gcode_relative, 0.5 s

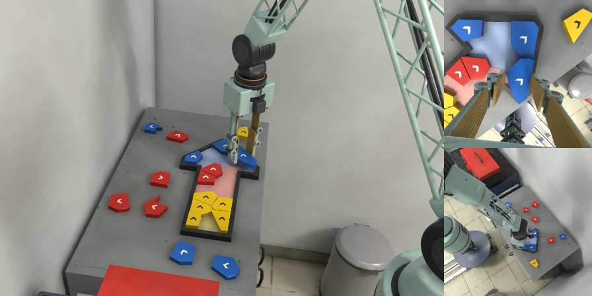R 494 -461 64, -1 0 -100, -74 -67 1, 54. Base. Camera 469 628 886, 6 -80 -60, -99 -14 8

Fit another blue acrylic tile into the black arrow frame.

G91 G1 X-0.1 Y-0.2 Z-11.4 A0.3 B-1.1 C0.0 S46.0
